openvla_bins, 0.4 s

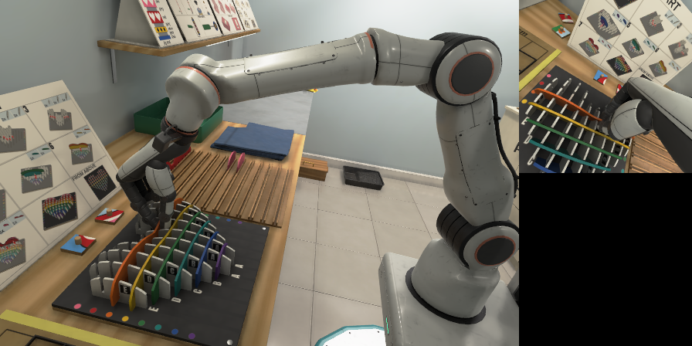R -203 100 652, 12 90 41, -95 -1 30, 0, tips 22 56 177, 23 76 178, 9 64 89, -15 61 79, -31 59 72. Base. Camera 1302, 12 -88 -46

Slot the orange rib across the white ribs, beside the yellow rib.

128 130 129 128 129 127 1 127 121 130 128 134 130 128 128 128 128 128 128 128 128 128 128 128 128
